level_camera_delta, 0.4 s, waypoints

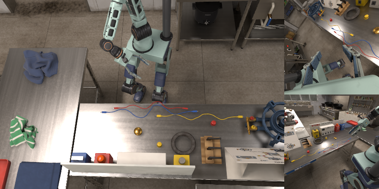R -104 1478 887, 67 71 -19, -54 30 -79, 87. Base. Camera 1758, -6 90 44, 100 7 0

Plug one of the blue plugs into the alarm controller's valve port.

R552565437499476506478 B500500500
